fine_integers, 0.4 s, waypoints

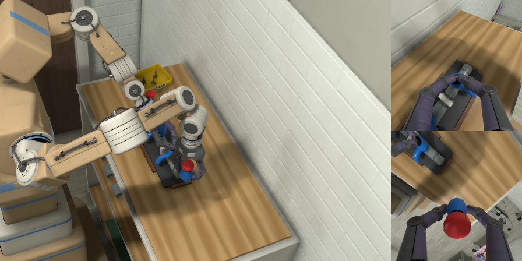R 450 -334 228, 0 0 -100, 62 -78 0, 31, tips 0 -24 145, 0 24 146. L 491 -142 132, 41 -54 -74, -80 -61 0, 2, tips 0 10 146, 0 -9 146. Base. Camera -47 -1191 1512, 34 58 -74, 91 -41 10
44995,-33411,22802,-29660,-10310,-2,3077,0,-2358,14512,0,2379,14589,49051,-14198,13191,23868,-11814,9216,168,0,974,14560,0,-854,14587,0,0,0

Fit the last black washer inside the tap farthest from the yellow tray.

44968,-33395,22830,-29660,-10309,-2,1589,0,1389,12483,0,-2821,10989,49055,-14186,12408,23874,-11814,9206,0,0,217,14184,0,294,14045,-1,-18,-3
